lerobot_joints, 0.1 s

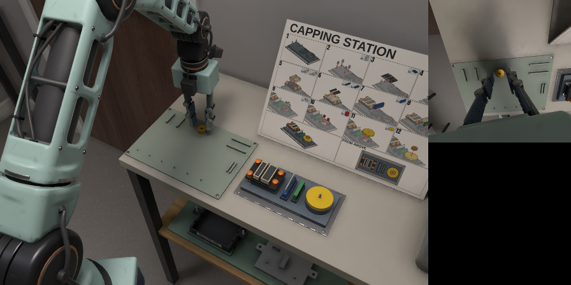R joints 24 46 1 90 -1 44 3, 539 -210 45, 0 1 -100, -42 -91 -1, 34. Torso joints 334. Base. Camera -205 -255 775, 67 1 -74, -5 -100 -6
{"j1.pos": 23.7, "j2.pos": 45.7, "j3.pos": 1.4, "j4.pos": 89.9, "j5.pos": -0.6, "j6.pos": 44.4, "j7.pos": 2.6, "grip.pos": 25, "t1.pos": 334.1, "forward.pos": 0.0, "left.pos": 0.0, "turn_left.pos": 0.0}

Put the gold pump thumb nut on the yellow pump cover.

{"j1.pos": 23.7, "j2.pos": 46.5, "j3.pos": 1.4, "j4.pos": 89.8, "j5.pos": -0.6, "j6.pos": 43.7, "j7.pos": 2.6, "grip.pos": 25, "t1.pos": 334.1, "forward.pos": 0.1, "left.pos": 0.0, "turn_left.pos": 0.0}
